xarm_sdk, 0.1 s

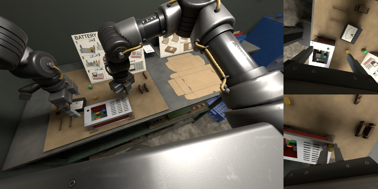R 433 17 116, 0 1 -100, 57 -82 -1, 20. L 390 230 166, 1 0 -100, 99 15 1, 110. Base. Head -11 55. Camera 121 -13 545, 56 -11 -82, -19 -98 0
right.set_servo_cartesian([433.2, 16.9, 115.7, -179.7, -0.3, 34.9])
right.set_gripper_position(156)
left.set_servo_cartesian([389.7, 230.4, 165.9, 179.7, 0.2, 98.8])
left.set_gripper_position(850)
base.move(0.0, 0.0, 0.0)
head.move(-11.0, 55.0)

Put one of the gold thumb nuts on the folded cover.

right.set_servo_cartesian([433.1, 16.1, 114.7, -179.7, -0.2, 35.0])
right.set_gripper_position(272)
left.set_servo_cartesian([389.8, 230.1, 165.9, 179.7, 0.3, 98.8])
